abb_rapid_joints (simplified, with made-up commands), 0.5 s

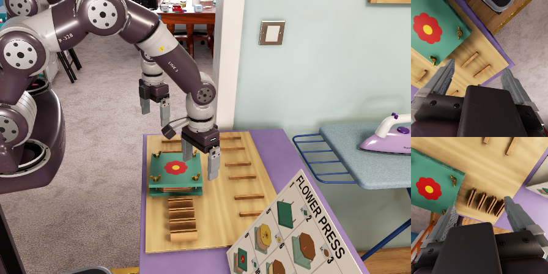R joints 4 24 30 86 0 39 -25, 482 -215 167, 2 0 -100, 36 -93 1, 94. L joints -17 19 31 95 0 35 -139, 426 78 166, 1 0 -100, -41 91 0, 94. Torso joints 804. Base. Camera 225 -924 739, 30 79 -54, 94 -33 4
T_ROB_R: MoveAbsJ [3.6,24.5,29.8,85.6,0.1,38.9,-24.9], v10, fine, tool0;
T_ROB_R: g_MoveTo 93.9;
T_ROB_L: MoveAbsJ [-16.9,19.3,30.5,95.3,-0.4,34.5,-138.6], v10, fine, tool0;
T_ROB_L: g_MoveTo 93.7;
Set_torso [803.6];
Set_base [0.0,0.0,0.0];

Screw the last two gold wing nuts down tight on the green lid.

Stop;
